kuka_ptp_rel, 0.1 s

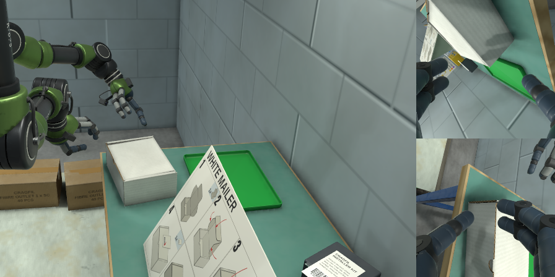R joints -56 -11 98 2 -71 46, 368 100 931, 72 29 -63, 67 -5 74, 27, tips 0 -22 146, 12 21 147, -12 21 147. L joints 15 15 60 43 -63 -158, 556 160 933, -9 -88 -47, 76 24 -61, 85, tips 0 52 145, 12 -51 147, -12 -51 146. Torso joints 814. Base. Camera -119 -1008 1585, 57 67 -47, 78 -62 6

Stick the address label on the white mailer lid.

R: PTP_REL {A1 0.07, A2 0.06, A3 -0.08, A4 0.04, A5 -0.01, A6 -0.08}
R: GRIP(26.3)
L: PTP_REL {A1 -0.01, A2 0.12, A3 -0.22, A4 0.02, A5 0.05, A6 -0.05}
L: GRIP(85.5)
